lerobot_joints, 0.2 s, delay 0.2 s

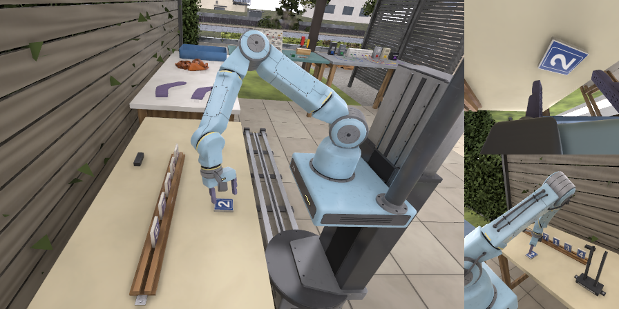R joints 21 57 47 112 -52 42 94, 496 138 53, -16 23 -96, -84 -55 0, 72. Torso joints 516. Camera 513 711 596, -8 -84 -54, -100 5 8
{"j1.pos": 21.4, "j2.pos": 57.2, "j3.pos": 46.8, "j4.pos": 112.0, "j5.pos": -52.0, "j6.pos": 42.0, "j7.pos": 93.6, "grip.pos": 100, "t1.pos": 515.6}

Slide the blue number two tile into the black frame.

{"j1.pos": 3.9, "j2.pos": 45.2, "j3.pos": 25.0, "j4.pos": 116.2, "j5.pos": -46.2, "j6.pos": 30.0, "j7.pos": 128.7, "grip.pos": 100, "t1.pos": 515.0}
